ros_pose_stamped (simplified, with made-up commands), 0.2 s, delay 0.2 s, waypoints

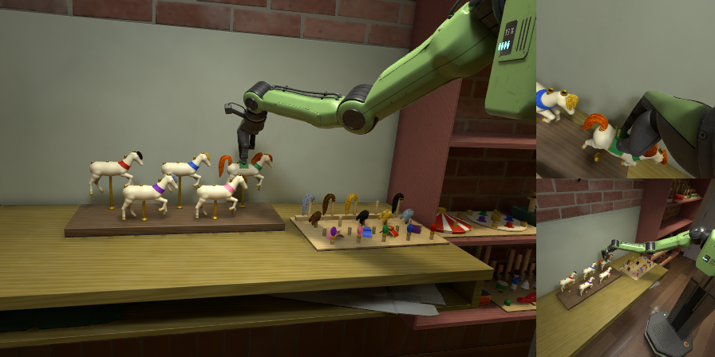R 574 -600 179, 3 -3 -100, 35 -94 3, 6, tips 14 29 125, 16 55 126, 6 45 63, -11 42 56. Base. Camera 346 519 412, 13 -96 -25, -99 -15 7
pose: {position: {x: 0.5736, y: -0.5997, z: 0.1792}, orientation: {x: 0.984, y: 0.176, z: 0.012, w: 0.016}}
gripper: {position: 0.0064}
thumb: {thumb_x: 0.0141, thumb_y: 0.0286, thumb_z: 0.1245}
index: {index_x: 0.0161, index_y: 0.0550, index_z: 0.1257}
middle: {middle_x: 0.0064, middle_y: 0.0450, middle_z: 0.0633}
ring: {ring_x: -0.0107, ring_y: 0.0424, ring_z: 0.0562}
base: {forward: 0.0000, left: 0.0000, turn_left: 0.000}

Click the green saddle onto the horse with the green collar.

pose: {position: {x: 0.5720, y: -0.5982, z: 0.1701}, orientation: {x: 0.984, y: 0.178, z: 0.016, w: 0.013}}
gripper: {position: 0.0000}
thumb: {thumb_x: 0.0160, thumb_y: 0.0441, thumb_z: 0.1206}
index: {index_x: 0.0182, index_y: 0.0404, index_z: 0.1205}
middle: {middle_x: 0.0064, middle_y: 0.0450, middle_z: 0.0632}
ring: {ring_x: -0.0107, ring_y: 0.0424, ring_z: 0.0561}
base: {forward: 0.0001, left: 0.0000, turn_left: 0.000}
